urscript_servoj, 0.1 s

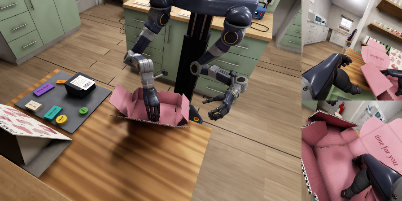R joints 28 39 -61 97 37 -75 -7, 503 -35 875, 7 -3 -100, 67 74 2, 96, tips 16 -10 122, 21 104 125, 4 107 125, -12 107 121, -28 105 102. L joints 84 -21 -30 120 67 -81 -13, 410 222 945, 50 -77 -40, -87 -44 -23, 84, tips 15 3 125, 21 -96 125, 4 -97 125, -13 -97 121, -28 -96 107. Torso joints 565. Base. Camera 1065 196 1609, -62 -27 -73, -44 90 4
servoj([0.4966, 0.6885, -1.0636, 1.6845, 0.6501, -1.3052, -0.1179]) # right
rq_move(0) # right
set_thumb([0.016, -0.010, 0.122]) # right
set_index([0.021, 0.104, 0.125]) # right
set_middle([0.004, 0.107, 0.125]) # right
set_ring([-0.012, 0.107, 0.121]) # right
set_little([-0.028, 0.105, 0.102]) # right
servoj([1.4706, -0.3611, -0.5210, 2.0879, 1.1706, -1.4201, -0.2197]) # left
rq_move(32) # left
set_thumb([0.015, 0.003, 0.125]) # left
set_index([0.021, -0.096, 0.125]) # left
set_middle([0.004, -0.097, 0.125]) # left
set_ring([-0.013, -0.097, 0.121]) # left
set_little([-0.028, -0.096, 0.107]) # left
set_torso([0.565])
set_base([0.000, 0.000, 0.0000])

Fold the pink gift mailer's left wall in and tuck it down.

servoj([0.5023, 0.6760, -1.0704, 1.6751, 0.6479, -1.2932, -0.1296]) # right
set_thumb([0.016, -0.008, 0.122]) # right
set_index([0.021, 0.106, 0.125]) # right
set_middle([0.005, 0.105, 0.126]) # right
set_little([-0.028, 0.104, 0.103]) # right
servoj([1.3795, -0.6335, -0.3527, 2.1111, 1.2757, -1.3067, -0.4821]) # left
rq_move(33) # left
set_thumb([0.015, 0.003, 0.124]) # left
set_index([0.021, -0.096, 0.126]) # left
set_middle([0.004, -0.096, 0.125]) # left
set_little([-0.027, -0.098, 0.106]) # left
set_torso([0.566])
set_base([0.000, 0.000, -0.0004])
